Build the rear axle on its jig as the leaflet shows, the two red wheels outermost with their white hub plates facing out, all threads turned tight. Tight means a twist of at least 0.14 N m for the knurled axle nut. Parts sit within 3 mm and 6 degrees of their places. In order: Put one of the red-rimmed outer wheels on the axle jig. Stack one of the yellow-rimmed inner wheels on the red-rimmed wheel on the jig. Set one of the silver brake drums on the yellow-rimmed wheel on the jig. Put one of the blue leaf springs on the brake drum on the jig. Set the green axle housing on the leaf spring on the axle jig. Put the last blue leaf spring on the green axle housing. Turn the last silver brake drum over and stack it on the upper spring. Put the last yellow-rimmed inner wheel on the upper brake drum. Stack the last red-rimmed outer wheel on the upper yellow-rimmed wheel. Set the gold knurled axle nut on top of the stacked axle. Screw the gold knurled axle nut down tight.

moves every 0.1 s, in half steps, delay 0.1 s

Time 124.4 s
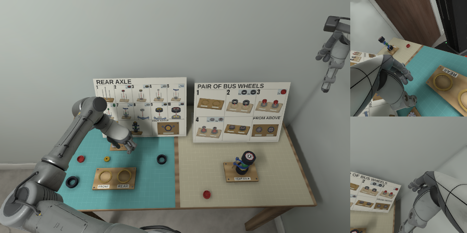C553 R591588353500600500540500592104t509490633i525612635m507613635r489613631e652561283 L439697357501600500405501530036t514475634i526423635m507423635r489457572e410636282

L410542506
L424540505
L445530504
L464520500
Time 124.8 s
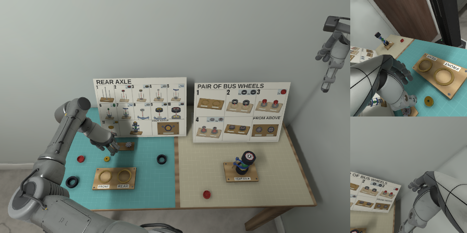C553 R591588353500600500540500592104t509490633i525612635m507613635r489613631e652561283 L421706358501600500404501530036t514475634i526423635m507423635r489457572e412637286

L482508499
hold
hold
hold
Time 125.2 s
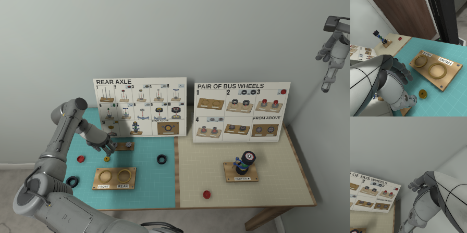C553 R591588353500600500540500592104t509490633i525612635m507613635r489613631e652561283 L417707359500600500405500530036t514475634i526423635m507423635r489457572e414638288

L501514494
L501530494
L501540492
L499542492
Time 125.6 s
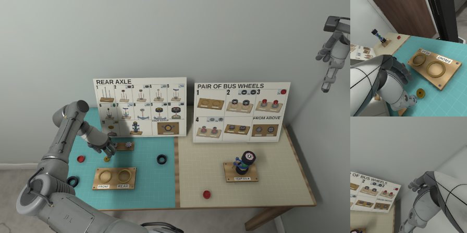C553 R591588353500600500540500592104t509490633i525612635m507613635r489613631e652561283 L417712359500600500405500530036t514475634i526423635m507423635r489457572e414640288

L499538492
L501532494
L501524494
L501520494t500499500i500501500m500502500
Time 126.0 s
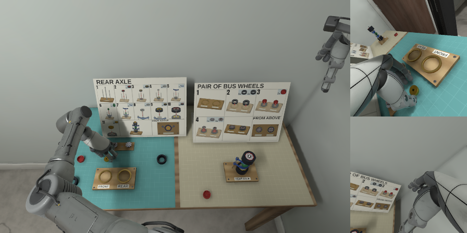C553 R591588353500600500540500592104t509490633i525612635m507613635r489613631e652561283 L417720358500600500405500530036t514475634i526423635m507423635r489457572e417644290

L503512496t501495500i500505500m500505500
L502504498t501492500i500508500m500509500
L500498498t501491500m500505500
Lt501497500i500505500m500505500
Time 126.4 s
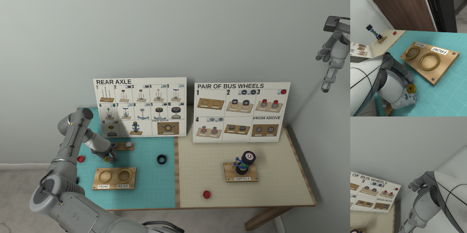C553 R591588353500600500540500592104t509490633i525612635m507613635r489613631e652561283 L417723358500600500405500530024t515470634i526429635m507430635r489457572e418646290

Lt500501500i500502500m500501500
Lt500496499i499503499m500504499r500500499
Lt501488496i499505498m500505497r500500497
L503486496t501483495i499507498m500507497
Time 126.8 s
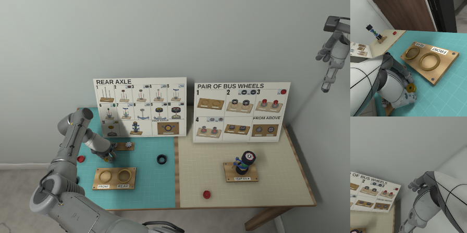C553 R591588353500600500540500592104t509490633i525612635m507613635r489613631e652561283 L417723357500600500405500530021t515469634i525432635m507432635r489457571e418645290

L507470497t501484495r500500497
L523454495t501485496i499508498m500508497r500500497
L544446491t501486496r500500497
L573448489t501486496r500500497e480484475
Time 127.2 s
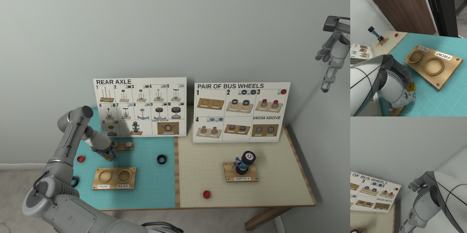C553 R591588353500600500540500592104t509490633i525612635m507613635r489613631e652561283 L420716357499600500405499530018t516466633i526432635m507433635r489457567e416644288

L595456488500498498500t501486496r500499497
L605464488500496498500t501485496r500499497
L607468486t501485496r500499497
L609470486t501485496r500499497
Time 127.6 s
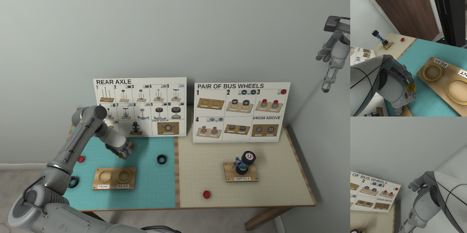C553 R591588353500600500540500592104t509490633i525612635m507613635r489613631e652561283 L440708355499600500404499528018t516467634i526432635m507433635r489456563e412641281

L609468486498496498500t501485496
L609468486t501485496r500499499
L609470486501496496500t501485495r500498499
L609468488t501485495
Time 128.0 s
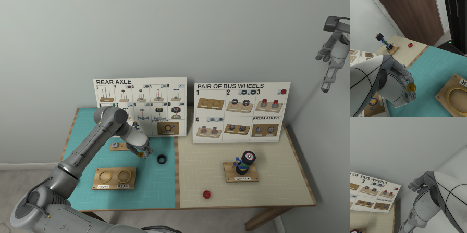C553 R591588353500600500540500592104t509490633i525612635m507613635r489613631e652561283 L462702353499600500404499527018t516467634i526432635m507433635r489454561e413643281

L609468486500498498500t501485495
L609468486500498498500t501486496
L609470486500496498500t501486496
L611470489t501486496m499507498
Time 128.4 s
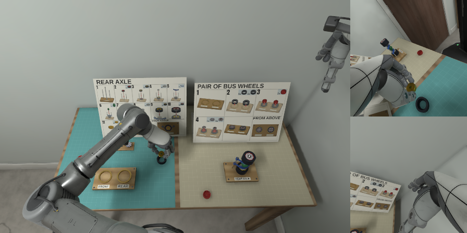C553 R591588353500600500540500592104t509490633i525612635m507613635r489613631e652561283 L485696351499600500403499525018t516467634i526432635m507433635r489453560e416646285

L609468488500498498500t501485496
L609468486500498498500t501485496
L609468486t501486495m500507497
L609468488500496498500t501486495i498508497
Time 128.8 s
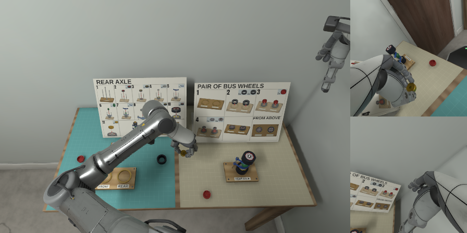C553 R591588353500600500540500592104t509490633i525612635m507613635r489613631e652561283 L508690348499600500403499523018t516466634i526432635m506433635r489453560e423650294

L609468486t500486495
L609468486t500486496e571530553
L607468486502498498500t500485496i499508498e579530553
L607468486500496498500t500485496
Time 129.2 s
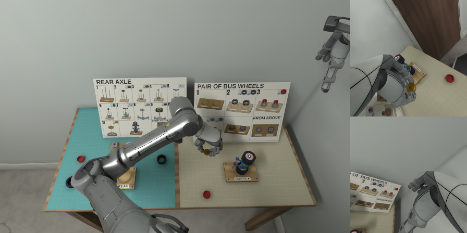C553 R591588353500600500540500592104t509490633i525612635m507613635r489613631e652561283 L531683346499600499402499521018t516467633i525432635m506433635r489453560e436655306

L607470486t500485496
L605476488502498498500t500485496
L601482487502498498500t500485496
L593490488500498498500t500485496
